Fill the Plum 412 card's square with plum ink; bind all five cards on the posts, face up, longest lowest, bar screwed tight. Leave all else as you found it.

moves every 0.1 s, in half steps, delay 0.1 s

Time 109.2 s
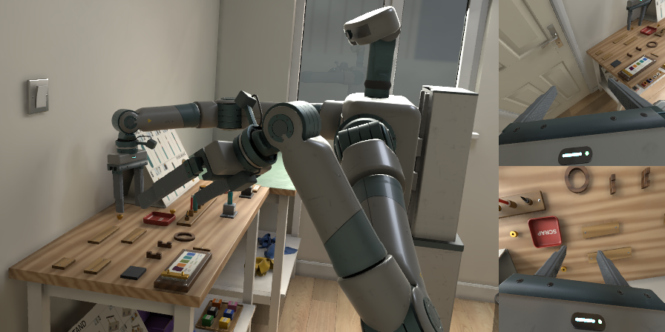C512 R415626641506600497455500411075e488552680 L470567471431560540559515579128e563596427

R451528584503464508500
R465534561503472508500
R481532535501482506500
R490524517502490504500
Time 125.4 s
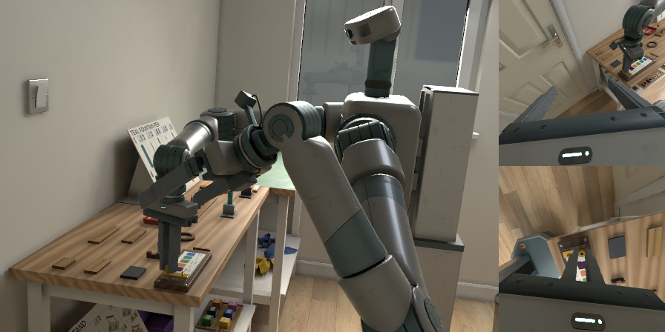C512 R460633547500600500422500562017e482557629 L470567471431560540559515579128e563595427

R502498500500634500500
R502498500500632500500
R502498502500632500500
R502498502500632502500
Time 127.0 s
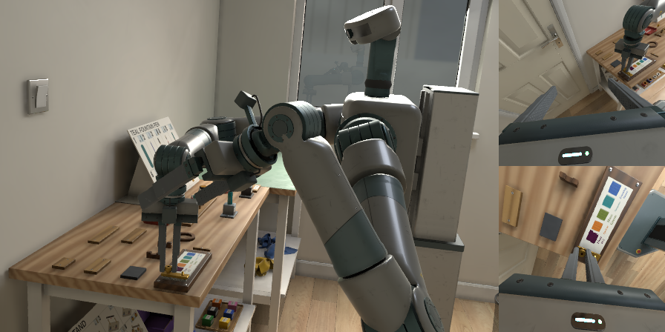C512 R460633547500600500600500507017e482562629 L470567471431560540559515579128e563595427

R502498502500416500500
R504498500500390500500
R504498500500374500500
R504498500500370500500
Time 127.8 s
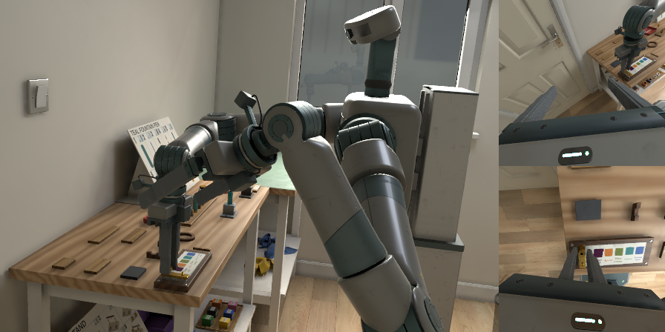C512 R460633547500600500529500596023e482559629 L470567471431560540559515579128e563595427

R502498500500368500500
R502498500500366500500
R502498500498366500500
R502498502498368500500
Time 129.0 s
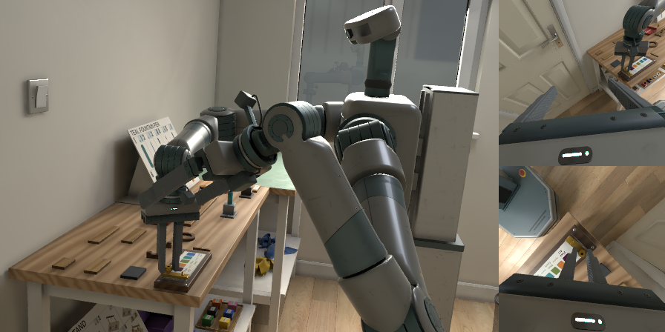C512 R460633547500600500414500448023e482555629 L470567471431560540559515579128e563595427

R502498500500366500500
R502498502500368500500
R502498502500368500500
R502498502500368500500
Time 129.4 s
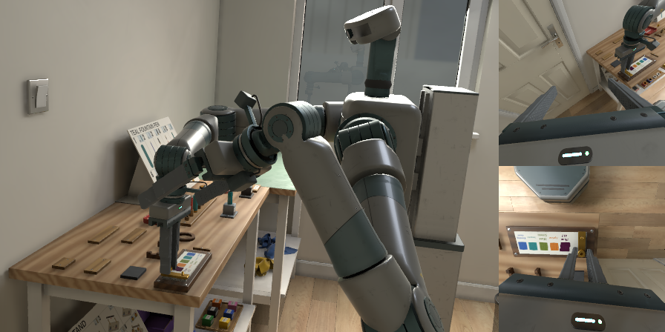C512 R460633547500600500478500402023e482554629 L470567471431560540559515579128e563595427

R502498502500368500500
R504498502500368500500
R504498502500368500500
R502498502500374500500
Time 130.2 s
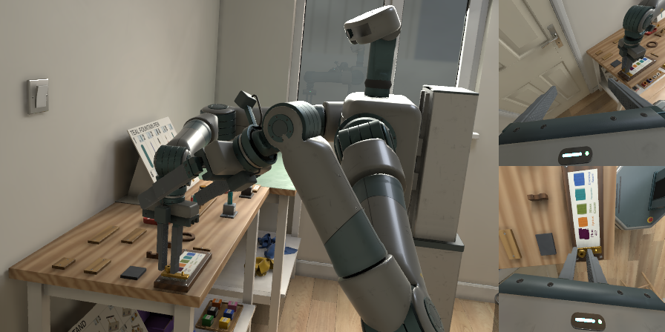C512 R460634547500600500592500460023e481554629 L470567471431560540559515579128e563595427

hold
R502498502500522500477
R502498502500548500500
R502498502500584500500
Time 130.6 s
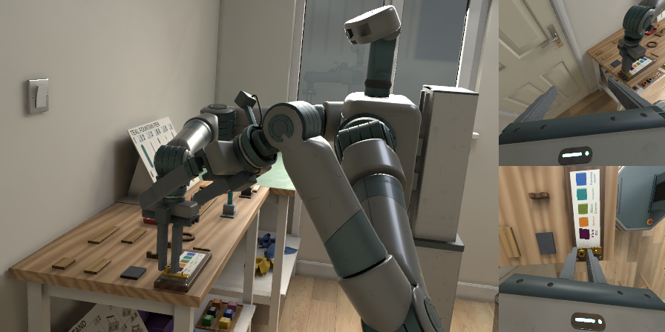C512 R460634547500600500591500459023e482554629 L470567471431560540559515579128e563595427

R502498502500610500500
R502498502500626500500
R502498502500630500500
R502498502500632500500
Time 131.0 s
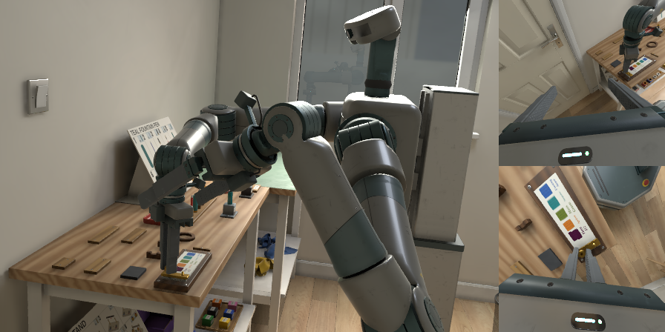C512 R460634547500600500561500421018e482554629 L470567471431560540559515579128e563595427

R502498502500632500500
R502498502500632500500
R502498502500632500500e501512494
R502498502500632500500
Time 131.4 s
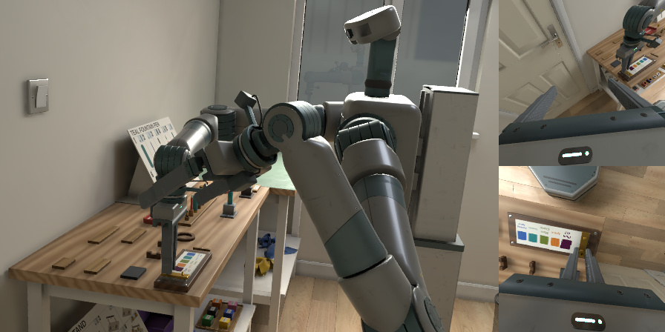C512 R460634547500600500486500401017e482554629 L470567471431560540559515579128e563595427

R502498502500634500500
R502498502500634500500
R502498502500632500500
R502498502500632500500
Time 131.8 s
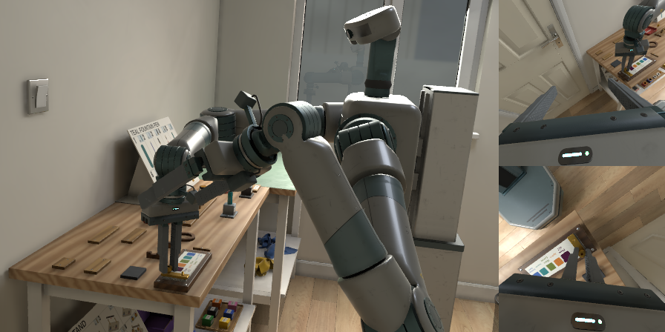C512 R460634547500600500419500441017e482556629 L470567471431560540559515579128e563595427

R502498502500632500500
R502498502500632500500
R502498502500632500500
R502498502500632500500
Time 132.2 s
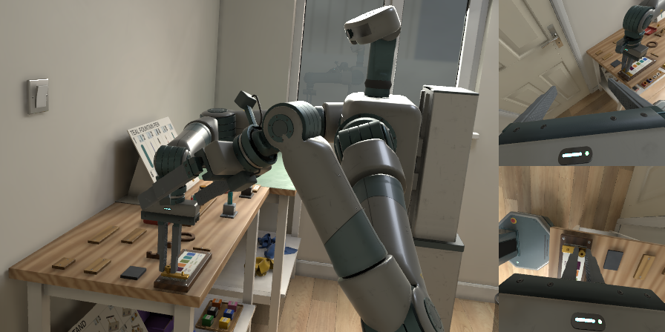C512 R460634547500600500404500527017e482557629 L470567471431560540559515579128e563595427

R504498502500634500500
R504498502500634500500
R504498502500632500500
R504498502500632500500
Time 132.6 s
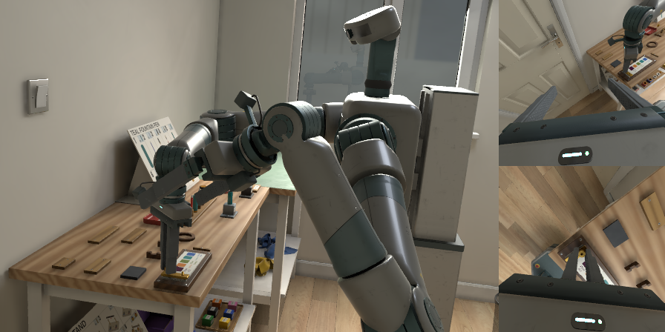C512 R460634547500600500444500583017e482557629 L470567471431560540559515579128e563595427

R504498502500632500500
R504498502500634500500
R502498502500632500500
R502498500500632500500
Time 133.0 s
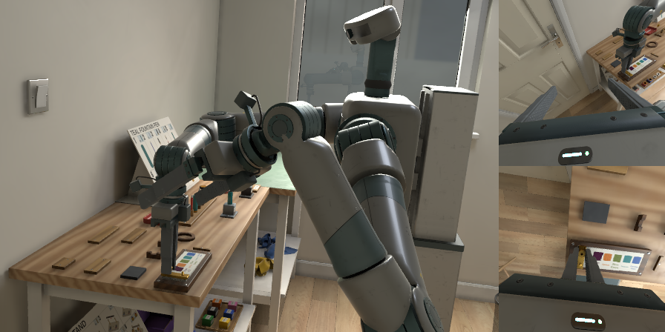C512 R460634547500600500530500595017e482559629 L470567471431560540559515579128e563595427

R502498500500632500500
R502498500500632500500e503518494
R502498502500626500500
R502498502500588500500
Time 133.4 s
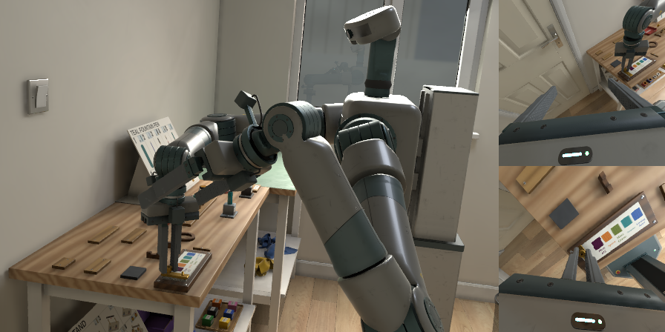C512 R460634547500600500589500545017e482561629 L470567471431560540559515579128e563595427

R502498502500546500500
hold
hold
hold
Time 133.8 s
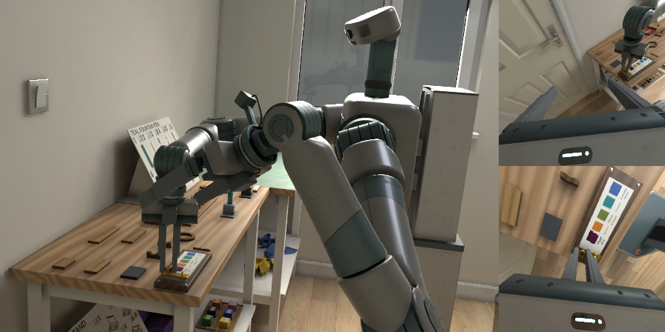C512 R460634547500600500600500507017e482562629 L470567471431560540559515579128e563595427

R502498500500478500510
R502498500500452500506
R502498500500416500500
R504498502500392500500
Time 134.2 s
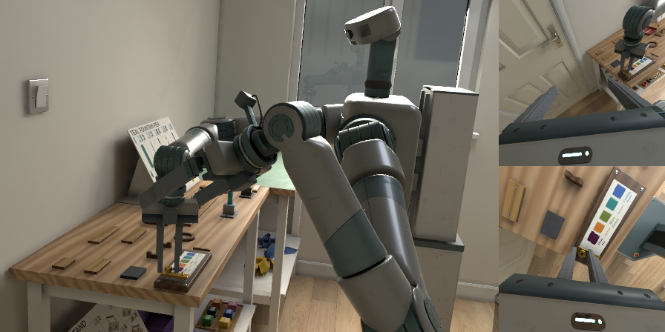C512 R460634547500600500598500518024e482562629 L470567471431560540559515579128e563595427

R504498502500376500500
R504498502500370500500
R502498500498368500500
R502498500498366500500
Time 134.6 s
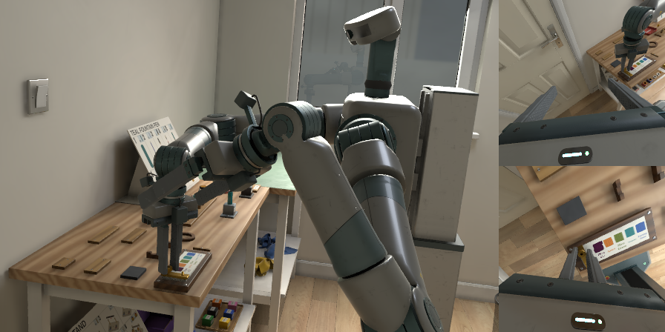C512 R460634547500600500564500577023e482560629 L470567471431560540559515579128e563595427

R502498502500366500500
R502498502500368500500
R502498500500368500500
R502498500498368500500
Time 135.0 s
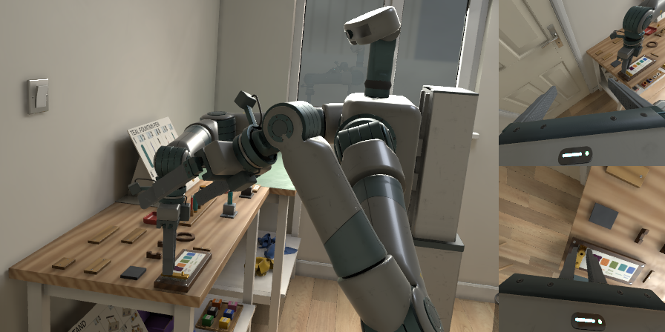C512 R460634547500600500499500600023e482558629 L470567471431560540559515579128e563595427

R502498502498368500500
R502498502500368500500
R502498502500368500500
R502498500500368500500
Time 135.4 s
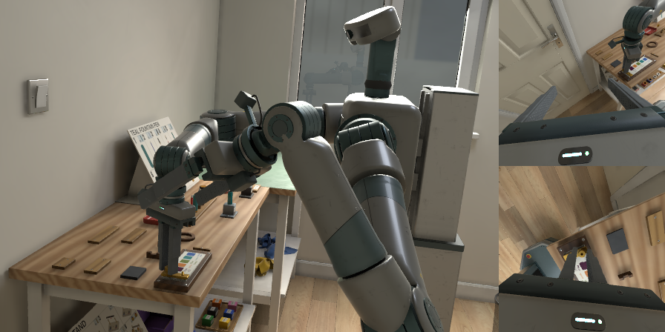C512 R460634547500600500421500561023e482557629 L470567471431560540559515579128e563595427

R502498502500368500500
R502496502500366500500
R502496502500366500500
R502496500500368500500
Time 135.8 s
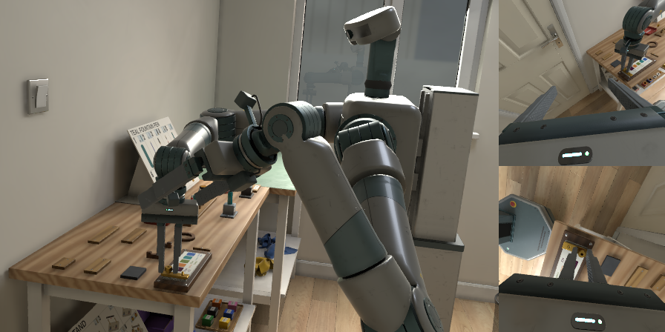C512 R460634547500600500401500486023e482556629 L470567471431560540559515579128e563595427

R502498500500368500500
R502498502500368500500
R502498502500368500500
R502498502500368500500
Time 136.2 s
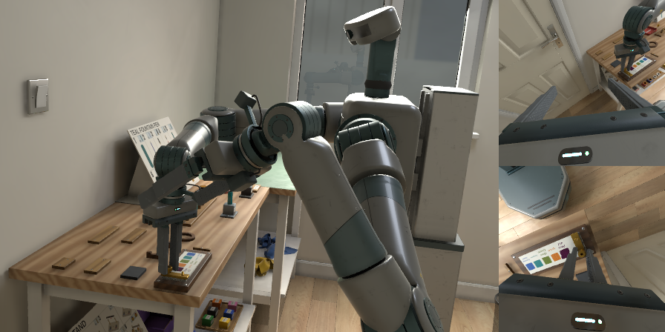C512 R460634547500600500434500425023e482555629 L470567471431560540559515579128e563595427

R504498502500368500500
R504498502500368500500
R502498502500368500500
R502498500500366500500
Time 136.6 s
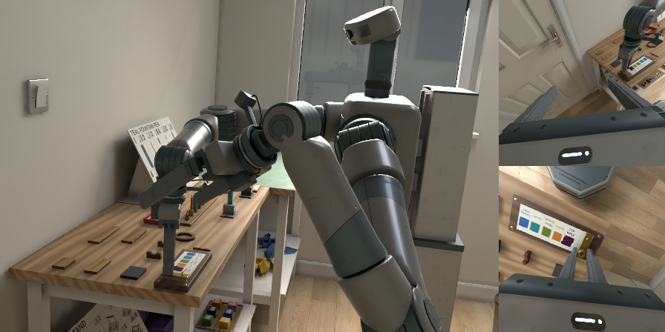C512 R460634547500600500517500402023e482554629 L470567471431560540559515579128e563595427

R502498500500366500500
R502498500500374500500
R502498502500412500500
hold
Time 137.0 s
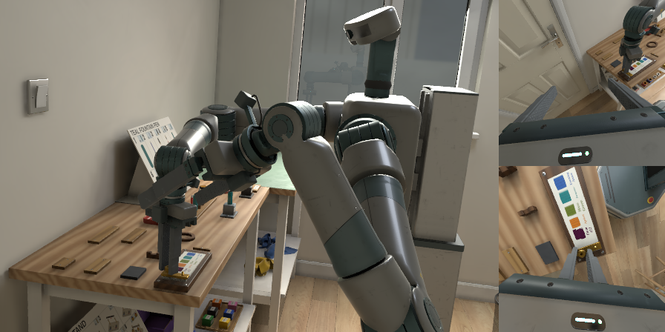C512 R460634547500600500583500444023e481554629 L470567471431560540559515579128e563595427

R502498502500486500500
hold
hold
R502498500500522500477
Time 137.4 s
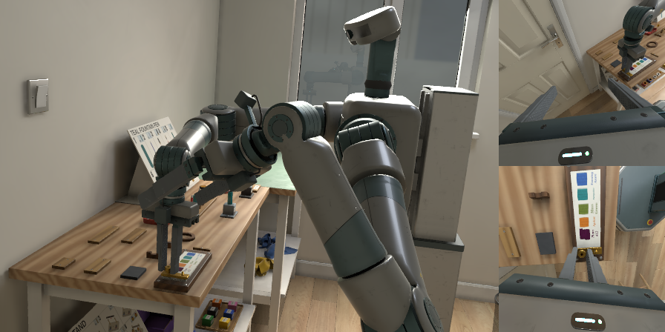C512 R460634547500600500592500461023e481554629 L470567471431560540559515579128e563595427

R502498500500548500500
R502498502500584502500
R502498502500610502500
R502498502500626500500
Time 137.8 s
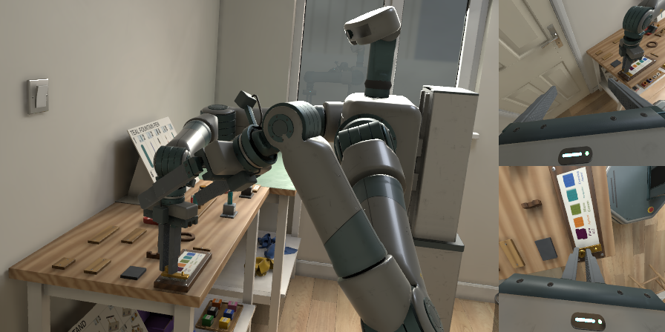C512 R460634547500600500580500440017e482554629 L470567471431560540559515579128e563595427

R502498502500630500500
R502498502500632500500
R502498502500632500500
R502498502500632500500
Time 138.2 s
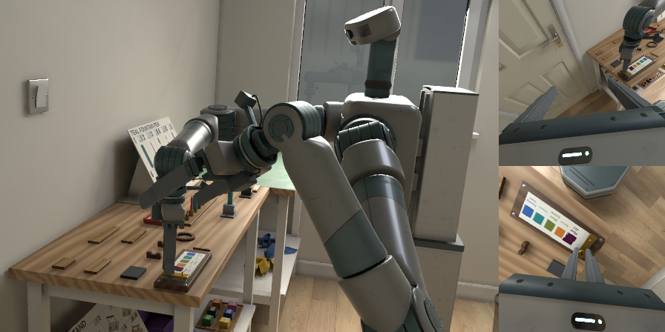C512 R460634547500600500516500401017e482554629 L470567471431560540559515579128e563595427

R502498502500632500500
R502498502500632500500
R502498502500634500500
R502498502500634500500
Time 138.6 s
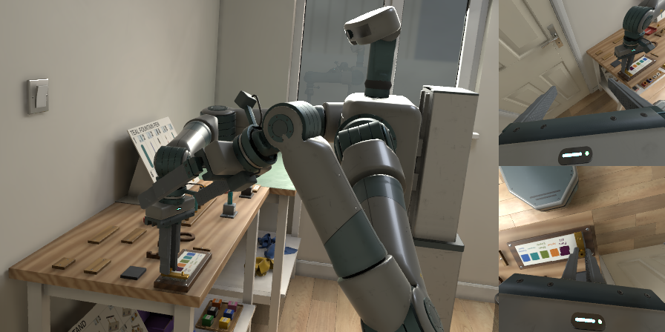C512 R460634547500600500440500420017e482555629 L470567471431560540559515579128e563595427

R502498502500634500500e502516498
R502498502500632500500
R502498502500632500500
R502498502500632500500
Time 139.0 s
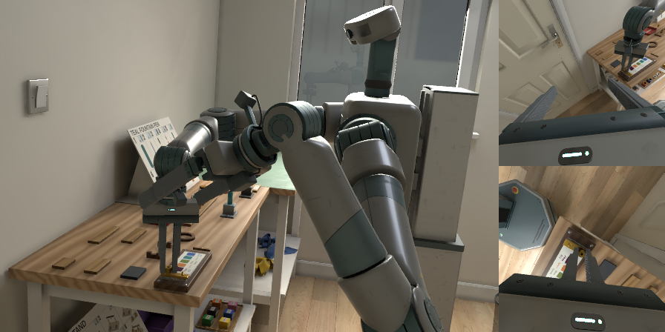C512 R460634547500600500401500488017e482557629 L470567471431560540559515579128e563595427

R502498502500632500500
R502498502500632500500
R502498502500632500500
R502498502500634500500
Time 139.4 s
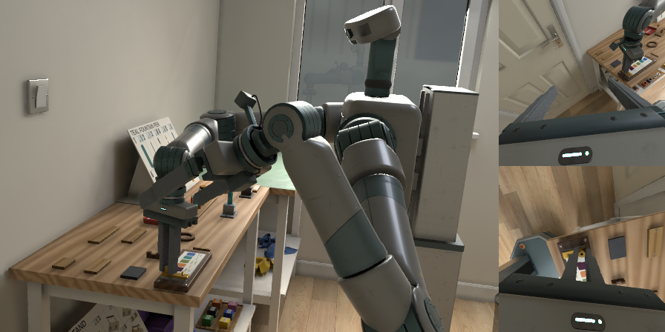C512 R460634547500600500422500562017e482558629 L470567471431560540559515579128e563595427

R502498502500634500500
R502498502500632500500
R502498502500632502500
R502498502500632500500
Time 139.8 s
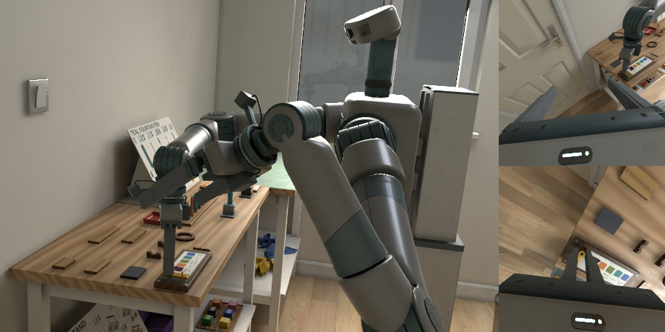C512 R460634547501600500481500598017e482559629 L470567471431560540559515579128e563595427

R502498502500632500500
R502498502500632500500
R502498502500634500500
R502498502500634500500
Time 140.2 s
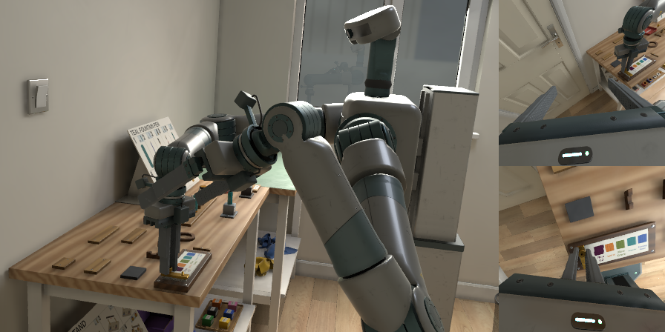C512 R460634547500600500557500582017e482561630 L470567471431560540559515579128e563595427

R502498502500626500500
R502498500500588500500
hold
R502498500500514500500
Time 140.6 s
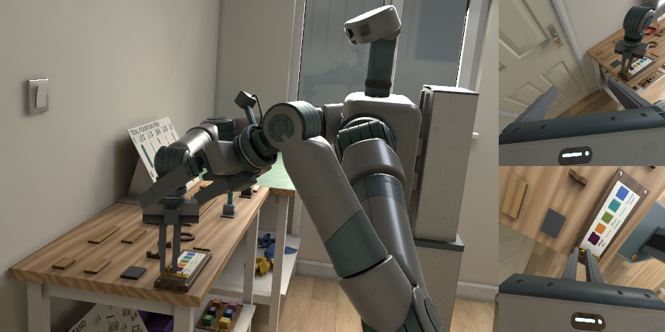C512 R460634547500600500599500513017e482562630 L470567471431560540559515579128e563595427

hold
hold
R502498502500478500510
R502498502500452500506
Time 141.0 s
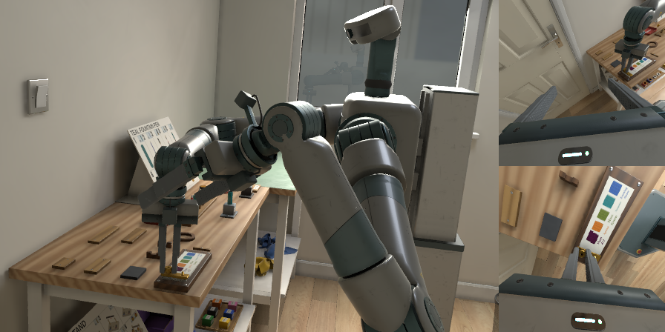C512 R460634547500600500600500507017e482562630 L470567471431560540559515579128e563595427

R502498502500416500500
R504498502500392500500
R504498500500376500500
R504498500500370500500
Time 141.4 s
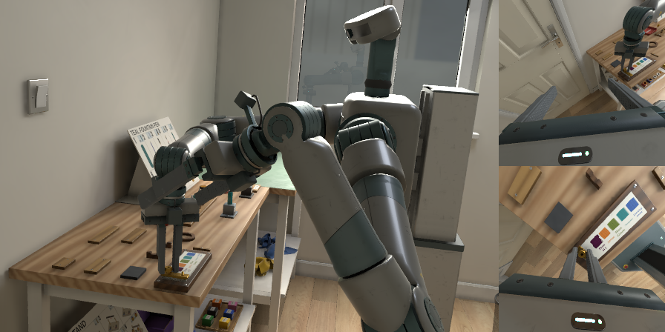C512 R460634547500600500588500547023e482561630 L470567471431560540559515579128e563595427

R502498500500368500500
R502498502500366500500
R502498502500366500500
R502498502500368500500
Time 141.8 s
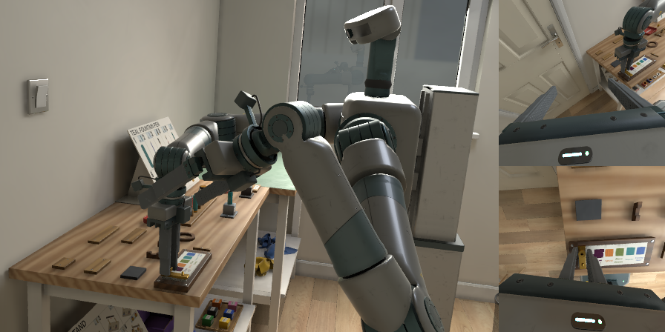C512 R460634547500600500529500596023e482559629 L470567471431560540559515579128e563595427

R502496500500368500500
R502496500498368500500
R502498502498368500500
R502498502498368500500
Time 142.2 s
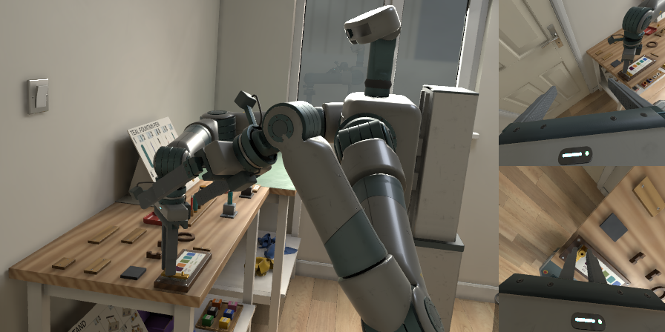C512 R460634547500600500451500587023e482558629 L470567471431560540559515579128e563595427

R502498502500368500500
R502498502500368500500
R502498500500366500500
R502498502500366500500
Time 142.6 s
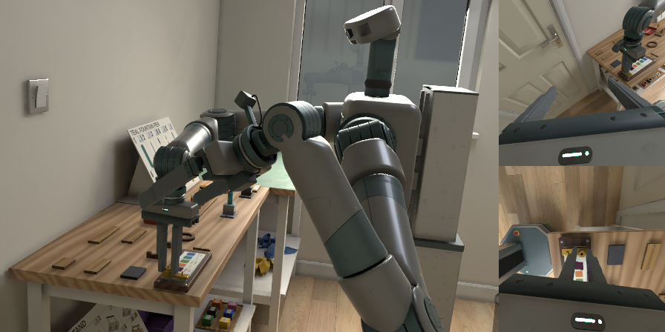C512 R460634547500600500403500526023e482557629 L470567471431560540559515579128e563595427

R502498502500368500500
R502498502500368500500
R502498500500368500500
R502498500500368500500
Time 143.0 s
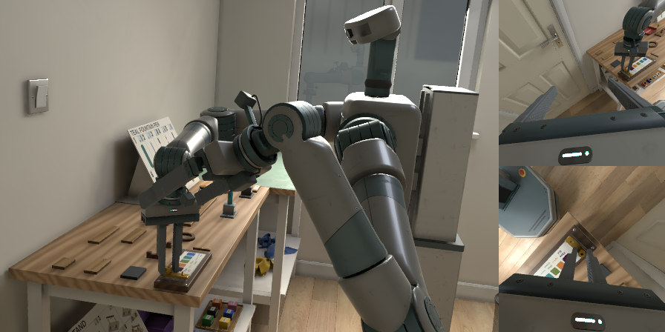C512 R460634547500600500414500448023e482556629 L470567471431560540559515579128e563595427

R502498502500368500500
R502498502500368500500
R502498502500368500500
R504498502500368500500
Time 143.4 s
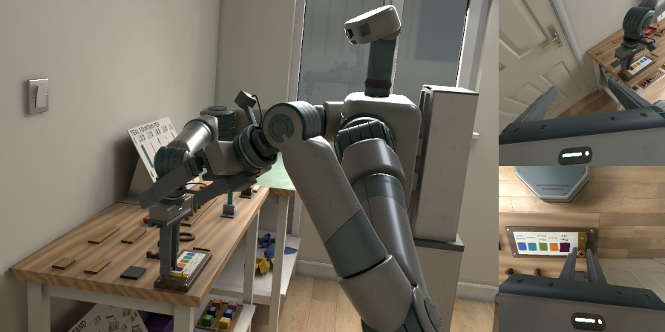C512 R460634547500600500478500403023e482555629 L470567471431560540559515579128e563595427

R504498502500366500500
R502498502500366500500
R502498500500368500500
R502498500500376500500
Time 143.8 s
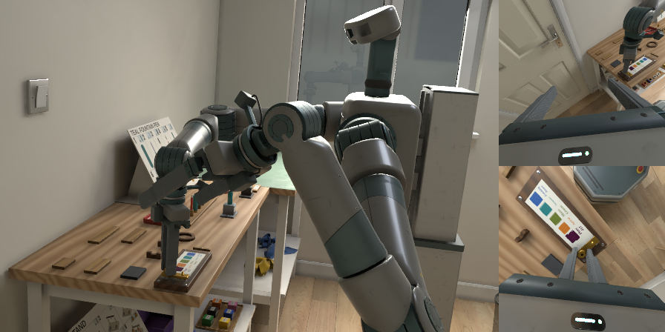C512 R460634547500600500555500416023e482554629 L470567471431560540559515579128e563595427

R502496500500412500500
R502496500500454500500
hold
hold
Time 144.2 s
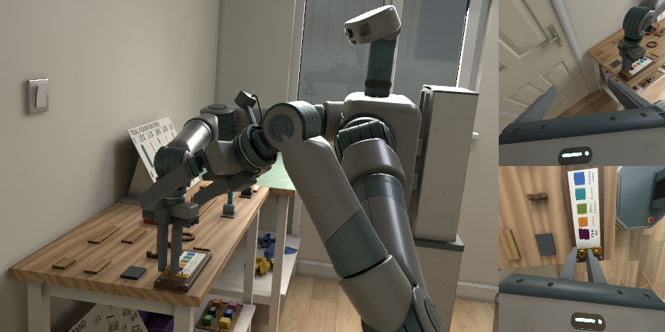C512 R460634547500600500591500458023e482554629 L470567471431560540559515579128e563595427

R502498502
R502498502500504500477
R502498502500522500500
R502498502500548500500
